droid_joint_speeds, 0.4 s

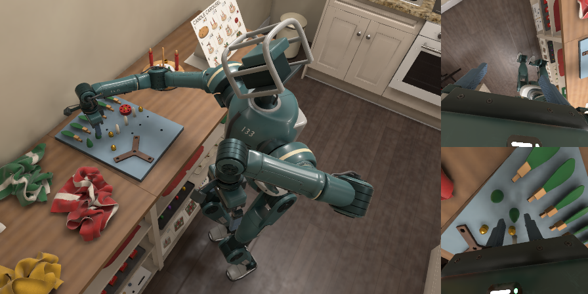R joints 63 45 -49 63 -116 99 -1, 556 -413 77, 0 0 -100, 17 -99 0, 40. L joints -5 133 38 98 -41 106 -147, 333 303 449, 0 0 -100, 0 -100 0, 110. Torso joints 425. Base. Camera 581 668 1232, -32 -54 -78, -90 43 8

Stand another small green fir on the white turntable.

[-0.09, 0.00, -0.02, 0.00, -0.02, -0.13, 0.00, 0.63, 0.00, 0.00, 0.00, 0.00, 0.00, 0.00, 0.00, 0.00, 0.000, 0.000, 0.000, 0.000]
